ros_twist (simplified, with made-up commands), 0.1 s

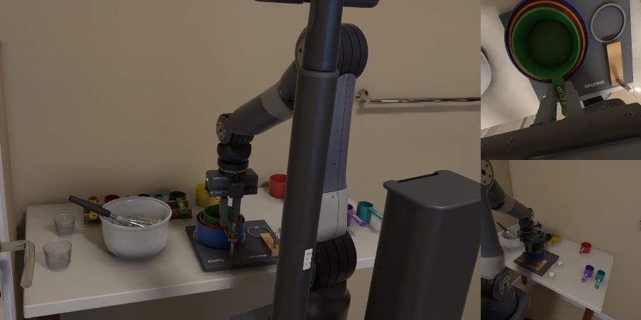R 360 11 933, 0 0 -100, -24 -97 0, 15. Base. Camera -577 593 1491, 79 -51 -35, -52 -85 7

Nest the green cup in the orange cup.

twist: {linear: {x: 0.001, y: 0.003, z: -0.023}, angular: {x: 0.00, y: 0.00, z: 0.00}}
gripper: {position: 0.008}
cmd_vel: {linear: {x: 0.000, y: 0.000}, angular: {z: 0.00}}
